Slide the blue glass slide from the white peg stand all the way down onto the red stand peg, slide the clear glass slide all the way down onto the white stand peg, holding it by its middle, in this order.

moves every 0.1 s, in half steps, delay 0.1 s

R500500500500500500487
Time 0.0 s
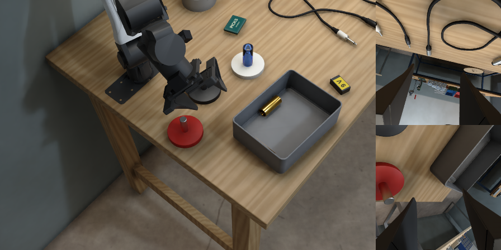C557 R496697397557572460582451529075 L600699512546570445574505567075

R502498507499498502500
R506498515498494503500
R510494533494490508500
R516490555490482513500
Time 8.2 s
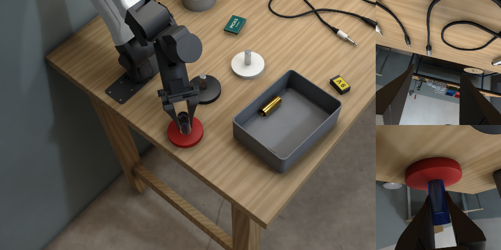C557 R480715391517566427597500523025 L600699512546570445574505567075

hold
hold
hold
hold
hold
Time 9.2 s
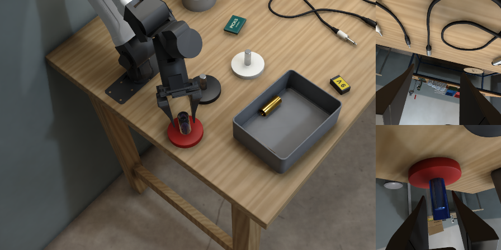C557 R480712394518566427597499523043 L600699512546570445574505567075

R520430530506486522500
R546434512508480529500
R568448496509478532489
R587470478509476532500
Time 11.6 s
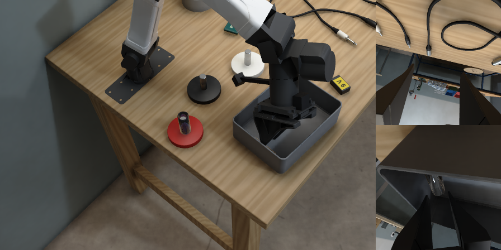C557 R527716380509580440566540563032 L600699512546570445574505567075

R496526495
R498522499
R500516500501498498500
R503508502500498493500
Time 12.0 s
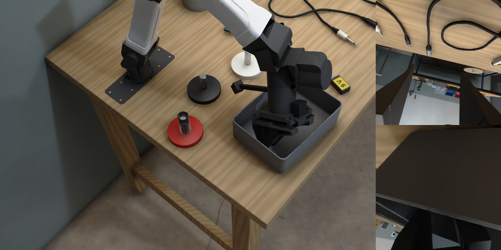C557 R527720379509579440566540563032 L600699512546570445574505567075

R510504507501496486500
R512500511501494473500
R516498515501492466500
R517498518502492461500
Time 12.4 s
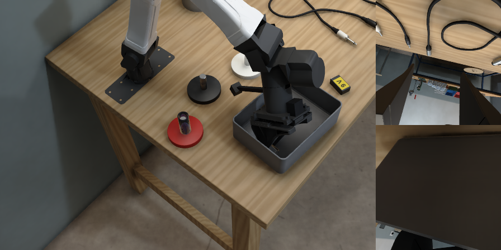C557 R528721380520578440569532565032 L600699512546570445574505567075

R518498519502492461500
R515500516502492464500
R513502512500494470500
R508502506500496483500
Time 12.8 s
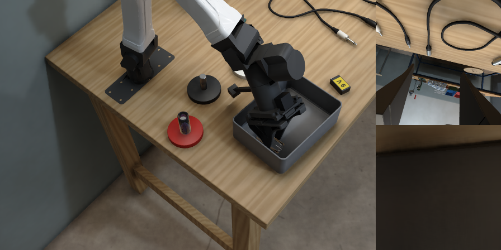C557 R531721383540571443571516569031 L600699512546570445574505567075

R504502505502498491500
R502502504
R502502504501498498491
hold
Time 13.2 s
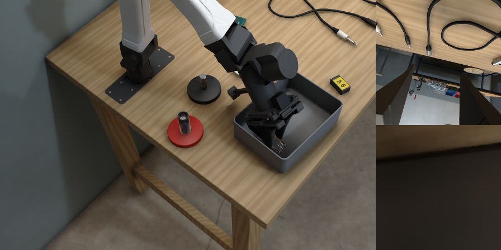C557 R531721383545569443571512569032 L600699512546570445574505567075

hold
R500502503503500500500
R500502503503500500497
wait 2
R500486503
R500468503
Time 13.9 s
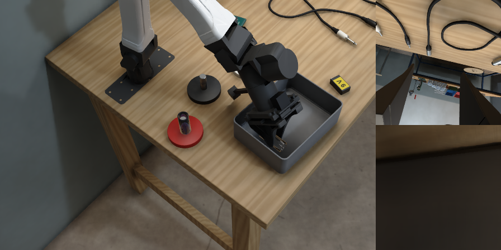C557 R532721383545569443571512569024 L600699512546570445574505567075

R500442503
R499426504503500500500
R496434512513508500500
R491452518524516501500
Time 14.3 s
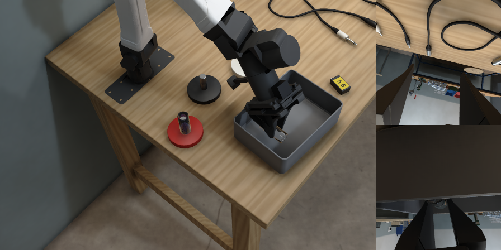C557 R531710384544570444571511569024 L600699512546570445574505567075

R488466529533520503500
R487470533535522504500
R487476538535522504500
R487480540535522504500
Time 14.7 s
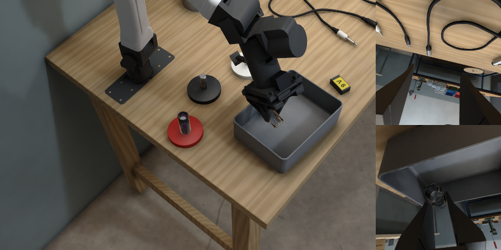C557 R529703389536581454580499561024 L600699512546570445574505567075

R486482545538524503500
R487484548538524503500
R487486550536524502500
R487488550535522504500
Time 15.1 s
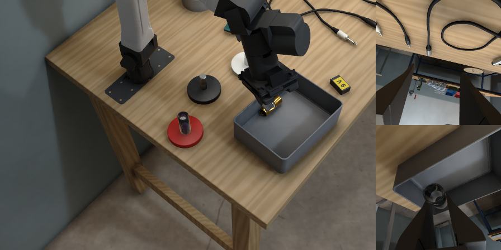C557 R527700398529591470588488546024 L600699512546570445574505567075

R489490552536522502500
R490492553536522502500
R489494554536524502500
R489496554536524502500
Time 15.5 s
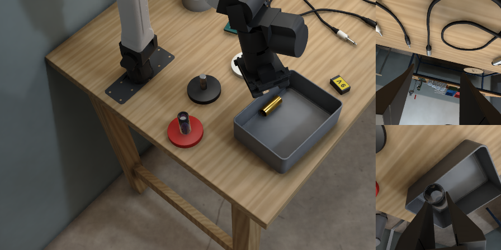C557 R525698407524596488593480530024 L600699512546570445574505567075

R490498556536524502500
R492498557536522502500
R492500557537522501500
R491502558537522501500
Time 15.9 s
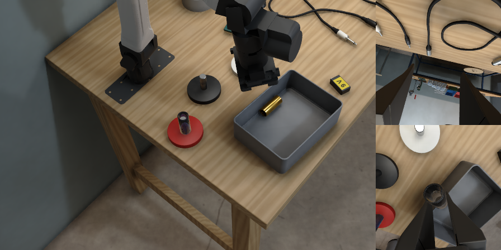C557 R523698418523597507597477510024 L600699512546570445574505567075

R492504557537522501500
R493504555537522501500
R493506555537522501500
R495508554537522501500
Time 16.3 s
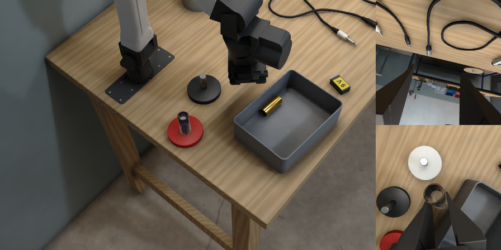C557 R522699428525593526597477491024 L600699512546570445574505567075

R497510550537522501500
R498510549538522499500
R499510544538522499500
R497510540536520499500
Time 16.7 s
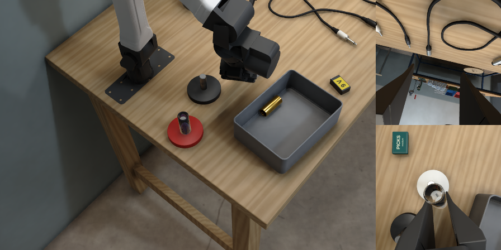C557 R521701438530585544594482472024 L600699512546570445574505567075

R499510534531518499500
R499510527526514499500
R501506518518510499500
R500504510513506500500
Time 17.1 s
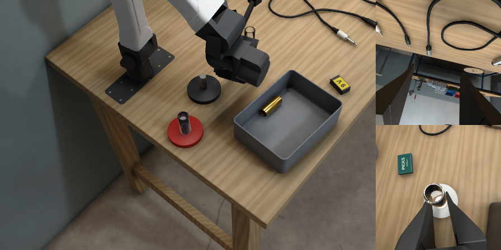C557 R521703444535575556590488459024 L600699512546570445574505567075

R501502506
hold
hold
hold
R500504503504500498500
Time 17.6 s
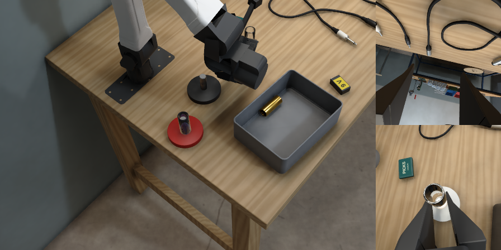C557 R521704444536573558590490457024 L600699512546570445574505567075

R499510504506500499500
R498518503506500499500
R499524502
R499532502
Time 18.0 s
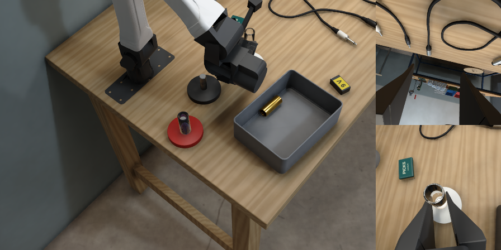C557 R520706445536572560590491457024 L600699512546570445574505567075

R498536499
R498540499
R500540500
R500534500
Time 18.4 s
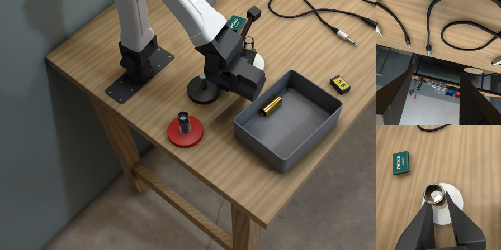C557 R520713445536572560590491457024 L600699512546570445574505567075

R501524498
R500514500
hold
hold
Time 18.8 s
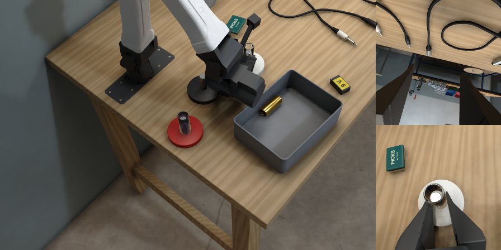C557 R520718444536572560590491457024 L600699512546570445574505567075

hold
R500500500500500500518
hold
hold
hold
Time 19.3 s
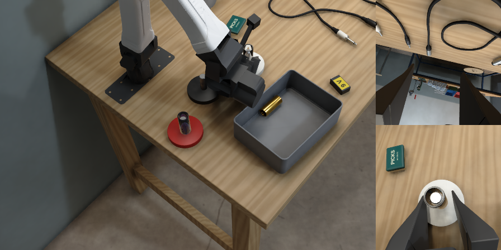C557 R520718445536572560590491457042 L600699512546570445574505567075

R500496497
R498486493
R496472489
R492454481
R488440476
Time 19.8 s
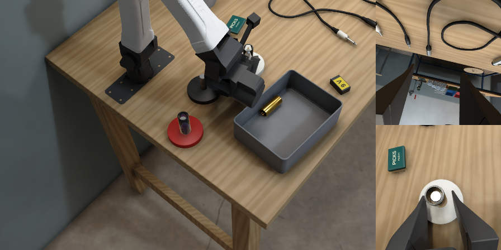C557 R520715443536572560590491456042 L600699512546570445574505567075

R486432472
R485430471499500502500
R485432471
R487442478
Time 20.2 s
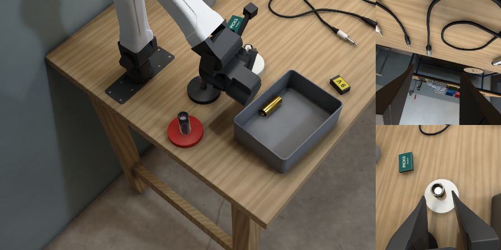C557 R517703439536572560590491457042 L600699512546570445574505567075

R489458484
R493474490
R496488495
hold
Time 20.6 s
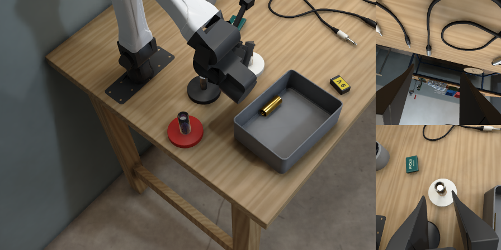C557 R515695435536572560590491457042 L600699512546570445574505567075

hold
hold
hold
hold
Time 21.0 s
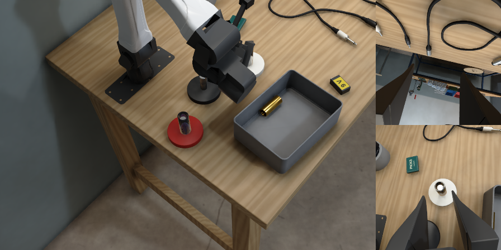C557 R515694435536572560590491456042 L600699512546570445574505567075

hold
hold
hold
hold
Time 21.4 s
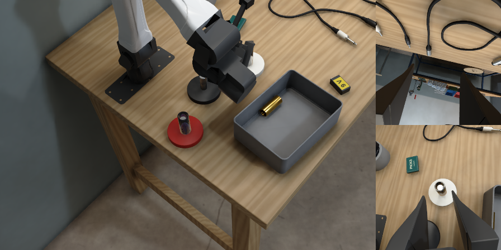C557 R515694435536572560590491456042 L600699512546570445574505567075

done
